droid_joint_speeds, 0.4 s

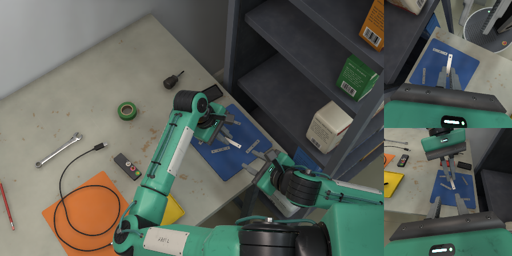R joints 30 -1 -79 103 -7 -68 -152, 428 247 120, 60 55 -59, 78 -57 26, 36. L joints 15 44 -16 100 75 -91 80, 512 318 86, -3 -50 -87, -86 46 -24, 9. Torso joints 734. Camera -99 355 1279, 47 5 -88, 6 -100 -2

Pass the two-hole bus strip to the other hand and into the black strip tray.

[-0.06, 0.06, -0.05, 0.27, -0.06, -0.20, 0.01, 0.67, 0.18, -0.12, 0.03, -0.32, -0.15, 0.07, 0.47, 1.00, -0.001]
